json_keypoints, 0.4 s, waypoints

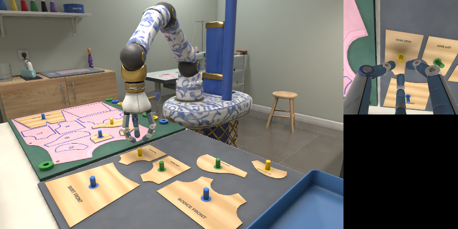R 544 262 81, 1 -1 -100, 38 93 -1, 26, tips 0 -21 147, 18 10 147, -18 10 147. Base. Camera 905 871 386, -60 -73 -32, -76 64 -3
{"arm": {"points": [542.9, 263.4, 201.2, 535.0, 240.8, 81.4, 552.3, 283.7, 81.0], "thumb": [0.0, -21.4, 146.6], "index": [18.1, 10.4, 146.8], "middle": [-18.3, 10.3, 146.6]}, "base": [0.0, 0.0, 0.000]}

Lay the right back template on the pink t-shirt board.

{"arm": {"points": [542.8, 262.1, 173.1, 534.1, 240.3, 53.2, 551.5, 283.1, 53.0], "thumb": [0.0, -21.5, 146.6], "index": [18.2, 10.9, 146.8], "middle": [-18.6, 10.4, 146.5]}, "base": [0.0, 0.2, 0.000]}
